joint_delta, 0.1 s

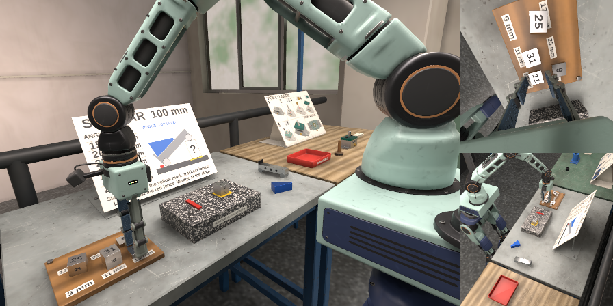R joints -28 45 14 98 -16 39 -37, 434 326 42, 1 0 -100, 100 -3 1, 44. Torso joints 416. Base. Camera -70 495 375, 71 -65 -28, -69 -73 -5

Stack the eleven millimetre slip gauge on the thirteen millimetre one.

R499507498499498493502500 B500500500
